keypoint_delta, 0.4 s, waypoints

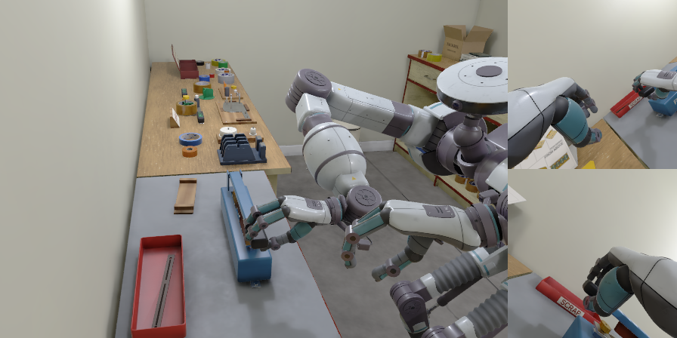R 28 562 774, -78 62 -7, -60 -77 -20, 34, tips 23 32 153, 34 89 155, 9 85 154. L 200 440 546, -50 86 7, 85 51 -11, 37, tips 22 -29 154, 34 -87 155, 9 -86 155. Base. Camera 708, 1 45 89, 100 -3 0

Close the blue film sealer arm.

R501502502497493498513517503t499526492i497480494m500487496 L500499501504502499497498500t500500500i500500500m500499500 B500500500
